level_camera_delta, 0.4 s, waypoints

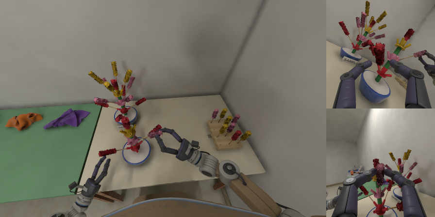R -13 454 257, -84 -33 42, 40 13 91, 14, tips 0 -16 145, 0 14 145. L -274 610 206, 36 -26 90, 67 -60 -44, 41, tips 0 29 146, 0 -28 146. Base. Head -6 49. Camera 764, 0 75 66, 100 0 0

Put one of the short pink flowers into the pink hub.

R487514504500500500486t500506498i500490496 L500500500500500500501t500501500i500499500 B500500500 E500500
